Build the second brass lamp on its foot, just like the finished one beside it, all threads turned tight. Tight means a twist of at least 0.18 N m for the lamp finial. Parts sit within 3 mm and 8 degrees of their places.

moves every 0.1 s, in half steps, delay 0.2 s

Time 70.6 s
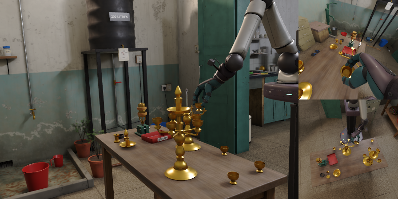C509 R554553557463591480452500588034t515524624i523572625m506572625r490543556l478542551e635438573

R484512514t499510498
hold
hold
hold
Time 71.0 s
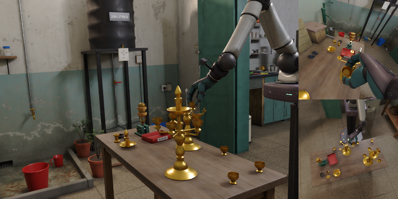C509 R551554559463591481455500589034t514523624i523572625m506572625r490543556l478542551e632440574

hold
R503500501
R503504501503500497500
R503510501
R501512502t501511498
R501514502
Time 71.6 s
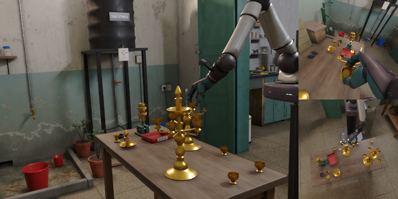C509 R551555559464591482455500589034t514523624i523572625m506572625r490543556l478542551e632440573

R501514502
R501514502
R503514501
R503512501
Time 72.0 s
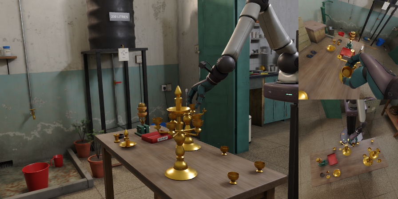C509 R551558559464592482455499589034t514523624i523572625m506572625r490543556l478542551e630441573

hold
hold
R501500502
hold
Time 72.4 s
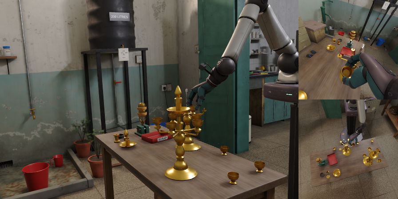C509 R551559559464592482455499589034t514523624i523572625m506572625r490543556l478542551e629442572

hold
Rt501506499i500497500m500497499
Rt501500500i500499500m500499500
Rt500498500i500502500m500502500
Rt500496500i500504500m500504500
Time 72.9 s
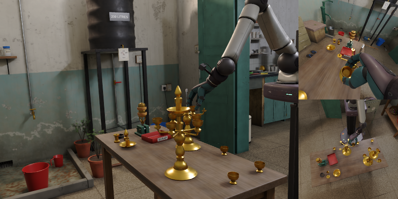C509 R551559559464592482455499589035t515522624i524572625m506572625r490543556l478542551e629442572

Rt500493500i500507500m500507500r500499502l500499501
Ri500505500m500505500r500497503l500498504
Ri500502500r500498506l500499503
Rr500499504l501499506
